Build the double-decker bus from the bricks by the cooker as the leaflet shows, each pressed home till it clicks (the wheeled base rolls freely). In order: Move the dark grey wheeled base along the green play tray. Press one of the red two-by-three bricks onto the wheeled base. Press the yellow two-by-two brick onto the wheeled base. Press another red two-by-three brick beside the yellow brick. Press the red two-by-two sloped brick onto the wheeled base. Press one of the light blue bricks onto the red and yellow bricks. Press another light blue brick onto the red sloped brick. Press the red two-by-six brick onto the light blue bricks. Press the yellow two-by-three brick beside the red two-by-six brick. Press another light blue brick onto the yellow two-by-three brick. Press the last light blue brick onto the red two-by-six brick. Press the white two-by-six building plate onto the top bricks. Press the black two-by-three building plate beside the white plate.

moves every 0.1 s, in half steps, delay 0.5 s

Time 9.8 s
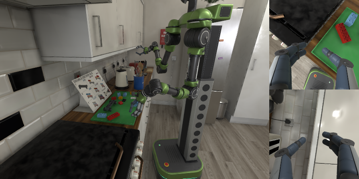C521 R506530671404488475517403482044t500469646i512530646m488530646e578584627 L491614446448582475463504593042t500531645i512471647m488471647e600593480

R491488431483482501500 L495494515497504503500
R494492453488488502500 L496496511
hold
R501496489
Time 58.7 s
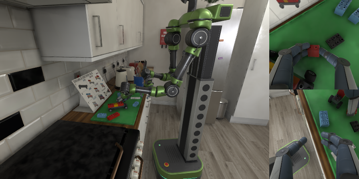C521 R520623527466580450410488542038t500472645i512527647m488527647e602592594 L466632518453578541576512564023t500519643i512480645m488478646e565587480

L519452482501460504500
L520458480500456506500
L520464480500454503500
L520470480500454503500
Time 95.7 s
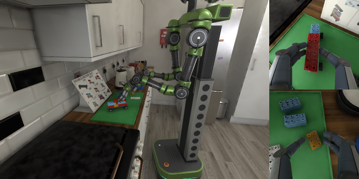C521 R491631576444580521519488597048t500467645i512532647m488532646e612590591 L465616497444575466466517593031t500520643i512472646m488472647e584592481

Rt500527487i500482492m500478491 L597454499510536499500
Ri500482493m500477491 L615472499513542500500
Rt500527488i500482493m500474490 L618484500514546498500
Rt500526488 L618496500513546497500
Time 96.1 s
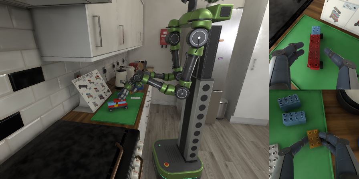C521 R492632576444580521519488597027t500477646i512520647m488523647e612590591 L468610497442576469470515594058t500538645i512463646m488464647e586593481

Rm500473489 L611500500513544497500
L598502501512538495500
L582502501510532497500
L559502502507522496500
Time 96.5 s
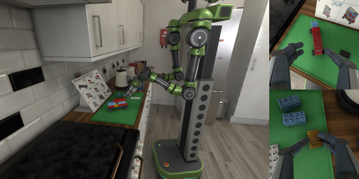C521 R492632576444580521519488597023t500480644i512518645m488523647e612590591 L485604498437577488491509599057t500538645i512463646m488464647e600593478

L540502500504516499500
L521502500502508499500
hold
hold
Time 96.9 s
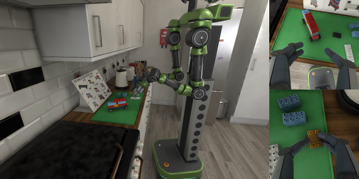C521 R492632576444580521519488597023t500480644i512518645m488523647e612590591 L502604498438578508515502599057t500537645i512463646m488464647e614592479

hold
hold
hold
R498496491
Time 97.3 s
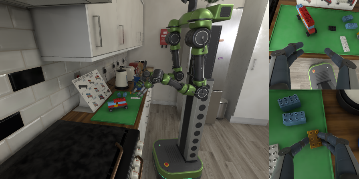C521 R492632576444580521519488597023t500480644i512518645m488523647e612590591 L507604499440578513522500598057t500537645i512463646m488464647e617591480

R492488481500498500500
R481476459502494499500
R469464439502492499500
R459454417502488499500t500523490i500483493m500474489
R451446402501486502500t500517494i500488496m500479492
R446444391503486500500
R445446386503486500500
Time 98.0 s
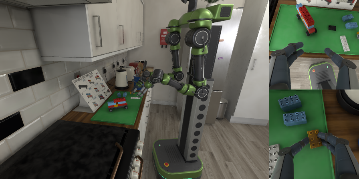C521 R491631575444580521519488598023t500481644i512518645m488523647e610591591 L507604499440579513521500598057t500537645i512463646m488464647e617591480

R443448383503486500500
R443450383501484502500
R444452382501484502500
R444456382503484500500
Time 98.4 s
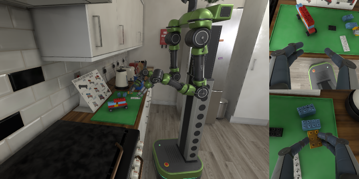C521 R484624561443580518512487598023t500480644i512518645m488523646e598593591 L507604499440579513521500598057t500537645i512463646m488464647e617591480

R443458380503484500500
R442460382503484500500
R440462380501484502500
R440466380501484502500t500521491i500487495m500477491
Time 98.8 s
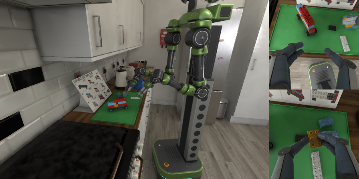C521 R474615542441579515504485599023t500480644i512518645m488523646e581593584 L507604499440579513521500598057t500537645i512463646m488464647e617591480

R442470379501482502500t500524490i500484494m500475490
R443476380501482502500t500526488i500482493m500473488
R446486391501484502500
R454500405500488500500
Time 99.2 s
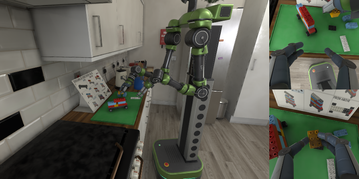C521 R463608519440579511494482598023t500480644i512518645m488523646e565589573 L507604498440579513521500598057t500537645i512463646m488464647e617591480

R467518433500490500500
R481534459
R493538482
R499532496
